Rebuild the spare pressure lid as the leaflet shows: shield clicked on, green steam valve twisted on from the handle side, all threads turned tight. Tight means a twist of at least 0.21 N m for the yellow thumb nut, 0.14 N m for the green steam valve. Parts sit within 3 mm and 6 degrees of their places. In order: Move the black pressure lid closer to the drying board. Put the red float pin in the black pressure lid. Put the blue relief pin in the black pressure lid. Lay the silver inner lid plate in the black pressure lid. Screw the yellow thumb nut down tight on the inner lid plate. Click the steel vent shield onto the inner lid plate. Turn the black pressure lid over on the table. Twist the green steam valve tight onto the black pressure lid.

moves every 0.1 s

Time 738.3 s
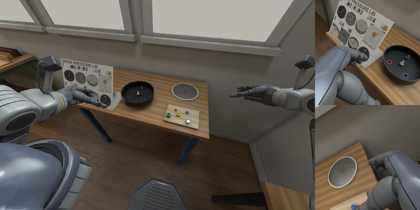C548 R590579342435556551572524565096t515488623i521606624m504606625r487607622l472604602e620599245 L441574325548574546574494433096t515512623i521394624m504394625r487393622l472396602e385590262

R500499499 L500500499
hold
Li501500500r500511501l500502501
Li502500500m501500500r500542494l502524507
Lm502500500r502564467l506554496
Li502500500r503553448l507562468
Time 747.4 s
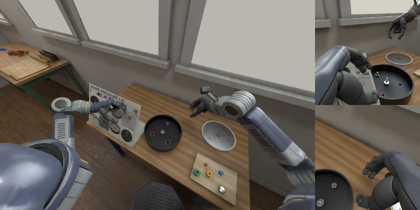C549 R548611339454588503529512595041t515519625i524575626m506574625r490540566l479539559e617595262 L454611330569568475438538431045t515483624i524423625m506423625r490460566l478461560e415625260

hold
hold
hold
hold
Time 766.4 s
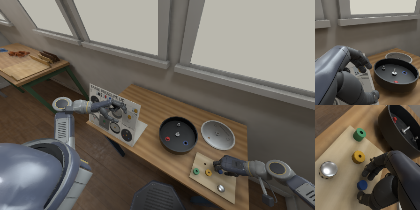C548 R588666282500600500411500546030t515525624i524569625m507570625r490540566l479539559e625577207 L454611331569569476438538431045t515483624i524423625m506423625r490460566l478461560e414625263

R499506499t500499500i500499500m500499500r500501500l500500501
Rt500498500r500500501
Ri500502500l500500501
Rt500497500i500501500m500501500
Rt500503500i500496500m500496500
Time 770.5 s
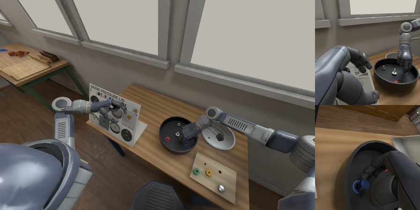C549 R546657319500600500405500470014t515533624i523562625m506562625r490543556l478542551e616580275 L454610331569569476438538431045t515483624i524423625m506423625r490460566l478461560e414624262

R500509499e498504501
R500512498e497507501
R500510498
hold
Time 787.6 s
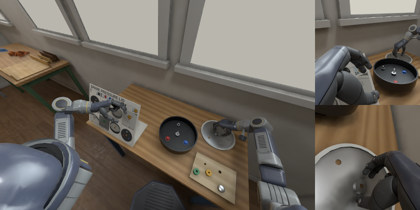C548 R608667340500600500432500573042t515519624i523575625m506576625r490540566l478539559e601619252 L454610331569569476438538431045t515483624i524423625m506423625r490460566l478461560e414625262

R500511499t500501500i500499500m500499500r500500501l501500500
R500505499t500505500i500497500m500497500r500500499l500500499
Rt500499500i500501500m500501500r500500501l500500501
Rt500504500i500498500m500498500r500500499l500500499
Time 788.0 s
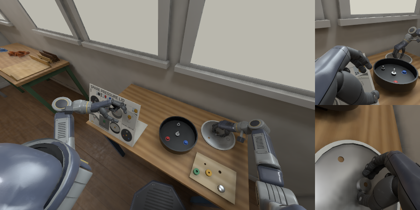C548 R608671340500600500432500573035t515523624i523573625m506574625r490540565l479539559e600619252 L454610331569569476438538431045t515483624i524423625m506423625r490460566l478461560e414624262

Rt500507498i500496499m500496499r500500497l501500497
Rt500502500i500497500m500497500r500500501l500500501
Rt500502501i500491501m500490501
Rt500502500i500499500m500500501r500500502l500500502
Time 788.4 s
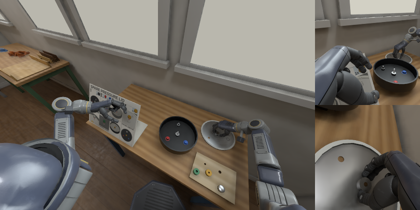C548 R608671340500600500432500573028t515526624i524569625m506569625r490540565l479539559e600619252 L454610331569569476438538431045t515483624i524423625m506423625r490460566l478461560e414625262

Rt501516496i499493498m500494498r500501498l500501498
Rt503528490i498489496m499490495r500500497l501500497
Rt503528490i498486496m499487495r500500497l501500497
Ri498485496m499487495r500500497l501501498
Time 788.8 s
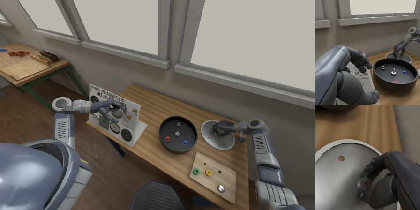C548 R608671340500600500432500573021t515531623i523567625m505566624r490540563l479539557e600619252 L454610331569569476438538431045t515483624i524423625m506423625r490460566l478461560e414625262

Rt503526490i498484495m500487495r500500497l501500498
R500498499500501500500r500500497l500500498
R500488499500505500500t503527489r500500497l500500498
R499477499500510500500
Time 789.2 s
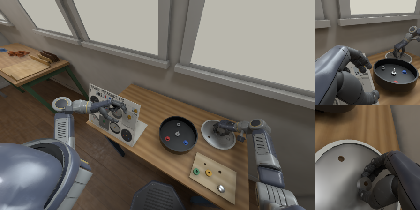C549 R608668340500600500436500577021t515531624i523567625m506566624r490540560l479540554e600620251 L454610331569569476438538431045t515483624i524423625m506423625r490460566l478461560e414624262

R496472499500515500500r500501497l500501498e499504488
R493471498500518500500
R490472498500519500500
R487475498500518500500r499501499l500501498
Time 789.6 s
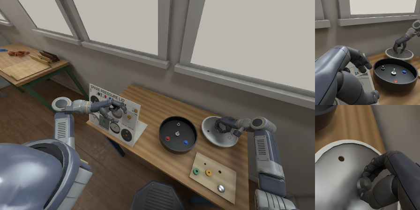C548 R604656340500600500459500591021t515531623i523567625m506566624r491541557l479541552e598623246 L454610331569569476438538431045t515483624i524423625m506423625r490460566l478461560e414624262

R484477498500518500500
R482479498500519500500
R480481498500519500500r500501499
R478483497500518500500
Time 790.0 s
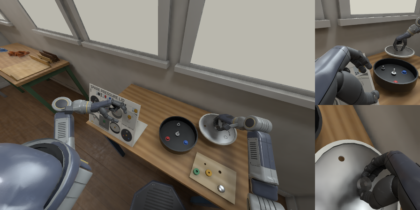C549 R596648339500600500486500599021t515531623i523567625m506566624r490542556l478541551e592626244 L454610331569569476438538431045t515483624i524423625m506423625r490460566l478461560e414624262

R477485497500518500500
R476487497500519500500
R475489497500519500500
R474490497500519501500
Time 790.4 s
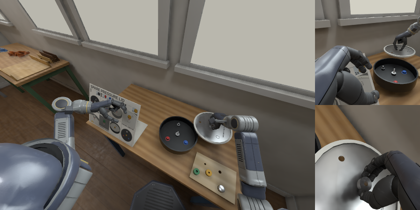C548 R585643338500600500515500599021t515531623i523567625m506566624r490542556l478541551e586629244 L454610331569569476438538431045t515483624i524423625m506423625r490460566l478461560e414624262

R474492497500518501500
R474493497500518500500
R474494497500519500500
R474495497500519500500
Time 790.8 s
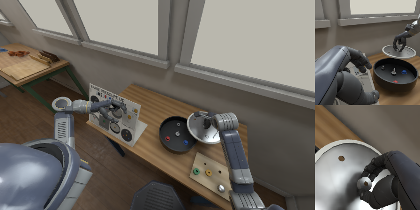C548 R574640337500600500543500590021t515531623i523567625m506566624r490542556l478541551e582630248 L454610331569569476438538431045t515483624i524423625m506423625r490460566l478461560e414624262

R474495496500518500500e498496518
R474496496500518500500e498494521
R474497497500519500500e495494524
R473498497500519500500e492494525
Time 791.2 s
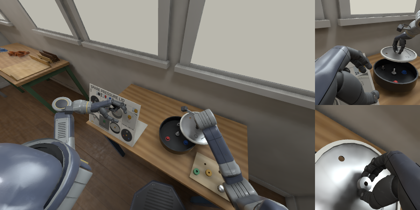C548 R562639336500600500566500575021t515531623i523567625m506566624r490542556l478541551e579629256 L454610331569569476438538431045t515483624i524423625m506423625r490460566l478461560e414624262

R474499497500519500500e490493526
R475500497500518501500
R479500497500515501500
R483499499500511501500e474502509
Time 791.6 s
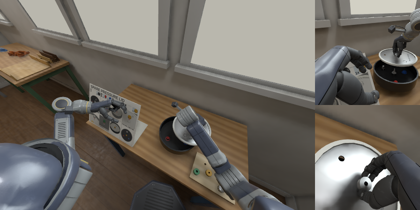C549 R552639334500600500582500558021t515531623i523567625m506566624r490542556l478541551e574626266 L454611331569569476438538431045t515483624i524423625m506423625r490460566l478461560e415624262

R487499499500510500500t502527489r500501500e457509498
R487501496500510500500e450510492
R484502496500511500500e450506492
R482502497500512500500e451500494
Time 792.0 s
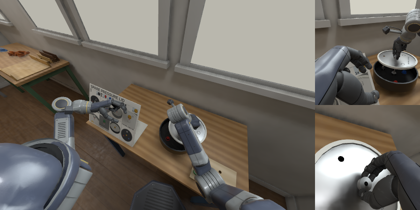C549 R546640334500600500590500544021t514531623i523567625m506566624r490543556l478541551e554629264 L454610331569569476438538431045t515483624i524423625m506423625r490460566l478461560e415624262

R481503497500514500500e452496495
R478505497500517500500e452492496
R478509496500517500500e459490497
R483513496500513500500e472492496
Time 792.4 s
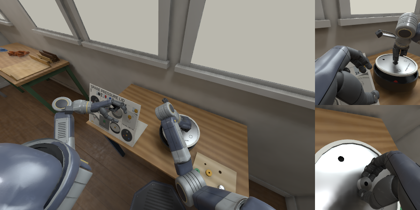C549 R536644333500600500598500519021t514531623i523567625m506566624r490543556l478541551e534627261 L454611331569569476438538431045t515483624i524423625m506423625r490460566l478461560e415625262

R491512497500508500500e484495497
R497506498500504500500
hold
hold
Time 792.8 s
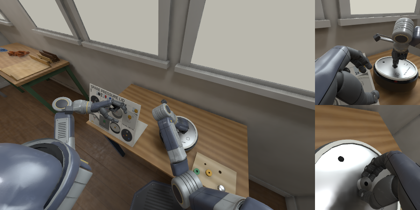C549 R534647333500600500599500513021t514531623i523567625m506566624r490543556l478541551e530626260 L454611331569569476438538431045t515483624i524423625m506423625r490460566l478461560e415625262

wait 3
R501498499
hold
R501498499
hold
hold
R500500498
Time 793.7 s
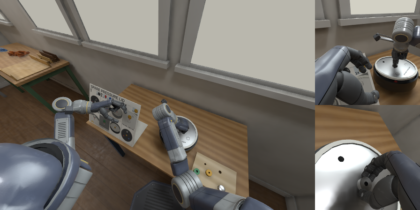C549 R534646333500600500599500513021t514531623i523567625m506566624r490543556l478541551e530626260 L454611331569569476438538431045t515483624i524423625m506423625r490460566l478461560e415625262

R500502498501501501500e496499498
R501504499e494499497
R501504499500501500500e495499498
R500503498
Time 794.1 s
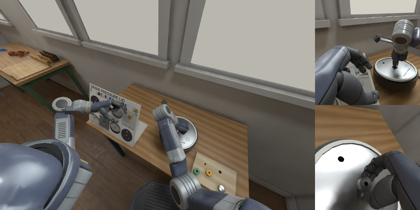C549 R534649333500600500599500512021t514531623i523567625m506566624r490543556l478541551e529625259 L454611331569569476438538431045t515483624i524423625m506423625r490460566l478461560e415625262

R501502499
R501504499
R501507499
R501511498
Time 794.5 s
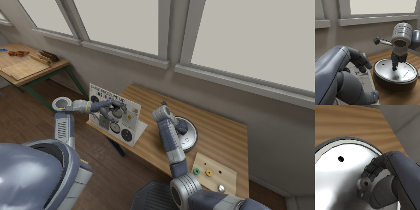C549 R534652333500600500599500512021t514531623i523567625m506566624r490543556l478541551e529626258 L454611331569569476438538431045t515483624i524423625m506423625r490460566l478461560e415624262

R501513498
R501512499
R500510499
hold
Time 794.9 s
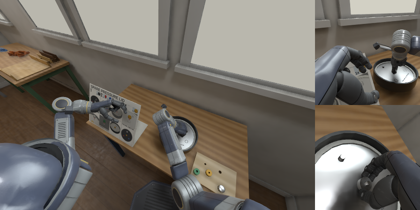C549 R534657333500600500599500512021t514531623i523567625m506566624r490543556l478541551e530627257 L454611331569569476438538431045t515483624i524423625m506423625r490460566l478461560e415624262

R501500499
R501499499
hold
Rt502521493i498488497m500491497 Lt500496500i500504500m500503500
R501500498500499500500t501507498i499496499m500497499 Lt500495500m500509500
R501500499500498500500t500499500i500501500m500501500 Li500505500m500504500
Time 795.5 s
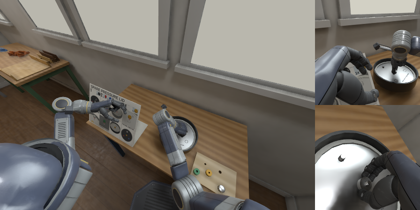C548 R534657333500600500599500513022t515530624i523567625m505567625r490543556l478541551e530627257 L454611331569569476438538431037t515480624i524427625m506428625r490460566l478461560e415625262

R500500499500497500500t500498500i500502500m500502500 Lt500496500i500504500m500504500
R501500499500497500500t500497500i500503500m500503500 Lt500497500i500504500m500503500
R501500499500497500500t500496500i500504500m500504500 Lt500497500i500504500
R501498498500497500500t500487500i500512500m500511500r500498503l500500503 Lt500497500
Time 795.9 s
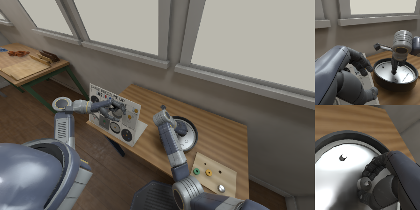C548 R534657333500600500599500517030t515526624i523571625m505571625r490543556l478541551e531628256 L454611331569569476438538431030t515477624i524432625m506432625r490460566l478461560e415625262

R502491496500495501500t500486500i500513500m501508500r500499503l500499503 Lt500497500r500500499
R504484494500492501500t500491500i500507500r500498507l501498506 Lt501483496i499508498m500508497r500500498l501500498
R506486490500487500500i500499500r500500504l500499504 Lt500497500i500501500m500501500r500500499l501500500
R509490487500483500500r500500504l500500503 Lt501485496i499508498m500507498r500500498l500500499
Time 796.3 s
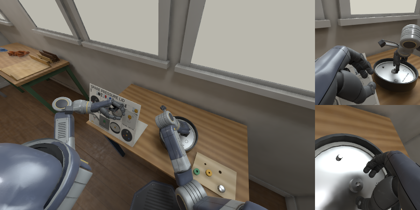C549 R536652331499600500596501529049t514515624i523580625m506578625r490541562l479540556e534630253 L454611331569568476438538431014t516466622i523437624m506437623r490460565l479461558e415625262

R510493485500482500500r500500502l500500502 Lt499508502i501496501m501496502r500500501l500500501
R510494485500481500500r500500502
R511495485501481500500
R511495485501482500500r500499501l500500501 Lt500504501
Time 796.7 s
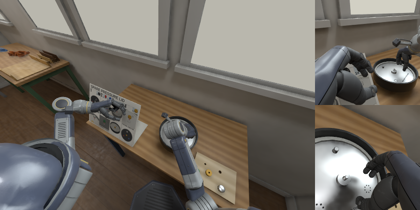C548 R540650325499600500583500556048t514515624i523578625m506578625r490541564l478540558e543634244 L454611331569569476438538431024t515473624i524433625m507433625r490460566l479461559e415625262

R511496485500482500500r500499501
R511496485500482500500
R511496484500482500500r500500501l501500501
R511496484500482500500r500500501
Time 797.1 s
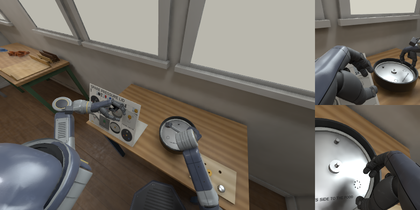C548 R545648317500600500562500579048t514515624i523578625m506578625r490541566l479540559e553636235 L454611331569569476438538431026t515474624i524433625m507433625r490460566l479461559e415624263

R511497485500482500500l501499501
R511498485500482500500
R511498484500482500500
R511497484500482500500
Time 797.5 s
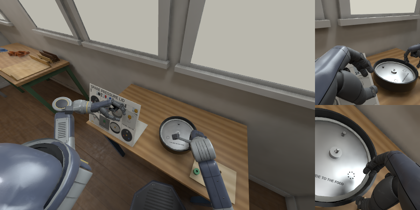C548 R550647311500600500537500593048t514515624i523578625m506578625r490540566l479539560e562636224 L454611331569569476438538431026t515474624i524433625m507433625r490460566l479461559e415624263

R511497484500482500500
R511498484500481500500
R511499485500481501500
R511499485500482501500e514492478 L503499498501500501500
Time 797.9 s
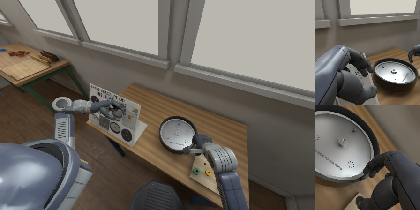C548 R554646306500600500513501599048t514515624i523578625m506578625r490540566l479539560e568633214 L454611331569569476438538431026t515474624i524433625m507433625r490460566l479461559e415624263

R511499484500482500500e513491479 L514499497505501505500
R510499484500482500500e509492481 L525501494509503510500
R511500484500482500500e506493482 L531506493511504513500
R511501484500481500500e506493485 L533510493512503513500
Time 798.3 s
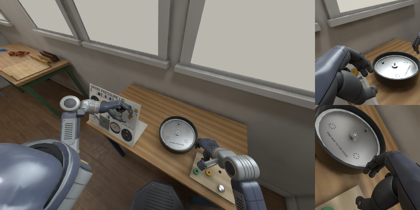C548 R559646298500600499481501598048t514515624i523578625m506578625r490540566l479539560e573629205 L464613330556581483429536439026t515474624i524433625m507433625r490460566l479461559e416626263

R511501484500481500500 L532513493512503513500
R510501485500482500500 L531515493512503513500
R510502485500482501500 L530517493512503513500
R510503484500481501500 L530517493512503513500
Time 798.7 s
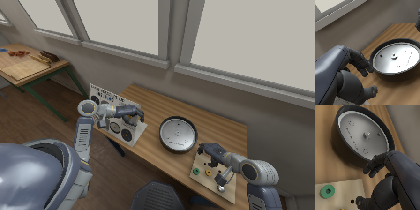C548 R563646293500600500458500591048t514515624i523578625m506578625r490540566l479539560e575627201 L476620328540592495421531448026t515474624i524433625m507433625r490460566l479461559e423629261

R510504484500481500500 L530517492512504513500
R509504485500481500500 L529518492512504513500e516507493
R509505485500482500500 L528519493512503513500
R509507485500482500500 L528520493512503513500
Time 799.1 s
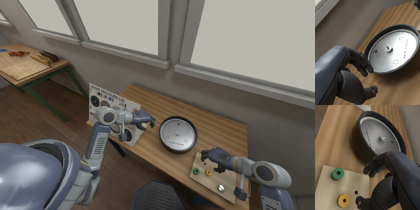C548 R567648286500600500434500575048t514515624i523578625m506578625r490540566l479539560e577625199 L488628326520598510412522457026t515474624i524433625m507433625r490460566l479461559e431633258

R508509486500481500500 L527521493512503513500
R508511488500481500500 L526521494512503513500e511503490
R507513490500482500500e515495502 L526521494512503513500e485496501
R504514492500483500500 L524524494512504513500
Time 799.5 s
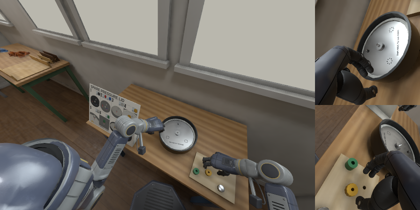C548 R571654281499600500413500550048t514515624i523578625m506578625r490540566l479539560e582623199 L501639325498596529407509466026t515474624i524433625m507433625r490460566l479461559e435634255

R501516495500485499500 L520526494511504512500
R500516498500489499500 L515525494510503511500
R500510498500494500500 L508515496507502507500
hold
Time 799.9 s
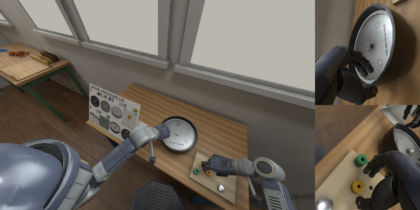C548 R572660280500600500407500537048t514515624i523578625m506578625r490540566l479539560e586622200 L506647324487591540405500470026t515474624i524433625m507433625r490460566l479461559e430632258

R499500499 L500500499
hold
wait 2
L499500500
L498500500
